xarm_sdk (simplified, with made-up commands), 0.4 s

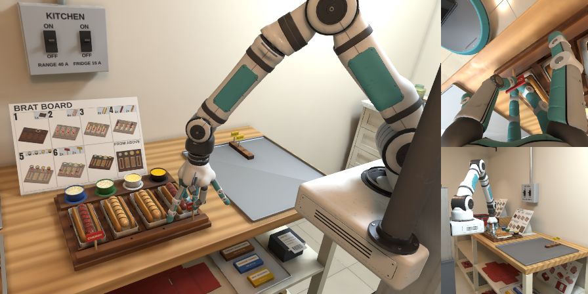R 420 346 92, 3 1 -100, 100 0 3, 1, tips 0 -6 145, 89 -29 146, 5 7 147, -6 7 148, -97 -31 142. Base. Camera -286 756 688, 74 -51 -44, -53 -84 9
arm.set_servo_cartesian([419.8, 345.6, 92.0, 178.1, -0.8, 90.1])
arm.set_gripper_position(3)
arm.move_thumb(0.0, -6.1, 145.3)
arm.move_index(89.1, -29.1, 145.6)
arm.move_middle(5.4, 7.2, 146.9)
arm.move_ring(-6.1, 7.4, 147.9)
arm.move_little(-97.1, -31.3, 142.0)
base.move(0.0, 0.0, 0.0)

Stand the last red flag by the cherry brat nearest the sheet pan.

arm.set_servo_cartesian([419.4, 345.4, 85.2, 178.1, -0.8, 90.1])
arm.set_gripper_position(0)
arm.move_thumb(-0.5, -3.1, 143.3)
arm.move_index(89.4, -29.1, 145.2)
arm.move_middle(1.9, 2.8, 144.0)
arm.move_ring(-3.6, 4.4, 145.9)
arm.move_little(-98.1, -31.8, 141.4)
